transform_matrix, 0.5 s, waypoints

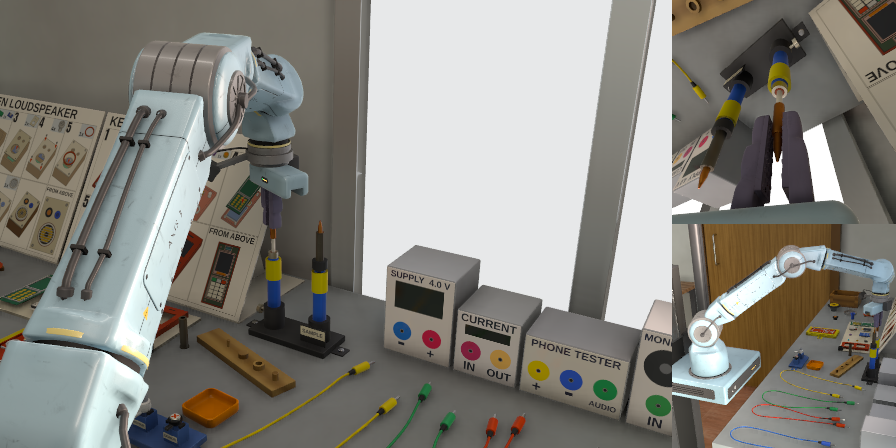R 665 237 193, 1 0 -100, 41 91 0, 8. Camera -170 -381 568, 80 48 -35, 52 -85 2
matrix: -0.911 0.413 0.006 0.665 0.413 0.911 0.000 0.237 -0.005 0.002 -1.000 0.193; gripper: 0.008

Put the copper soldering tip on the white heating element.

matrix: -0.910 0.414 0.006 0.664 0.414 0.910 0.000 0.237 -0.005 0.003 -1.000 0.184; gripper: 0.006
